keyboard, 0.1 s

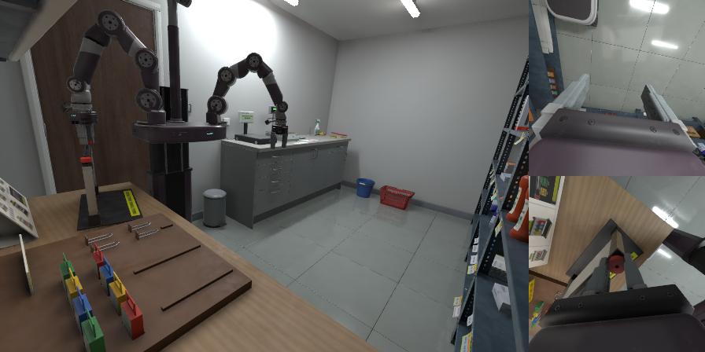R -744 188 1013, 2 100 0, 2 0 100, 28. L 98 212 1391, 0 100 0, 67 0 74, 94. Base. Camera 438, 2 28 96, 100 -7 0

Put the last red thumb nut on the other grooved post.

R> f3 x28
